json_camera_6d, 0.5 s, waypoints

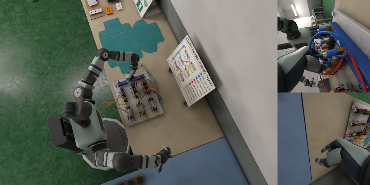R 216 412 1403, 75 35 56, -40 -42 81, 13, tips 13 22 105, 13 58 106, 5 36 62, -8 34 56. L -48 -66 1654, 36 85 39, 81 -49 33, 2, tips 9 -29 104, 13 -49 106, 6 -38 53, -9 -36 48. Base. Camera 2408, -4 -34 -94
{"right": {"position": [0.216, 0.412, 1.403], "rotation": [-0.522, 0.835, 0.174, -0.404, -0.422, 0.812], "gripper": 0.013, "thumb": [0.013, 0.022, 0.105], "index": [0.013, 0.058, 0.106], "middle": [0.005, 0.036, 0.062], "ring": [-0.008, 0.034, 0.056]}, "left": {"position": [-0.048, -0.066, 1.654], "rotation": [-0.467, -0.198, 0.862, 0.808, -0.490, 0.325], "gripper": 0.002, "thumb": [0.009, -0.029, 0.104], "index": [0.013, -0.049, 0.106], "middle": [0.006, -0.038, 0.053], "ring": [-0.009, -0.036, 0.048]}, "base": [0.000, 0.000, 0.000]}

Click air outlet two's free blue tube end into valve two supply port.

{"right": {"position": [0.217, 0.411, 1.403], "rotation": [-0.523, 0.835, 0.172, -0.405, -0.421, 0.812], "gripper": 0.013, "thumb": [0.013, 0.022, 0.104], "index": [0.012, 0.058, 0.106], "middle": [0.005, 0.036, 0.062], "ring": [-0.008, 0.034, 0.056]}, "left": {"position": [-0.048, -0.065, 1.658], "rotation": [-0.509, -0.159, 0.846, 0.757, -0.550, 0.352], "gripper": 0.001, "thumb": [0.015, -0.049, 0.096], "index": [0.018, -0.028, 0.096], "middle": [0.006, -0.038, 0.053], "ring": [-0.009, -0.036, 0.047]}, "base": [0.000, 0.000, 0.000]}
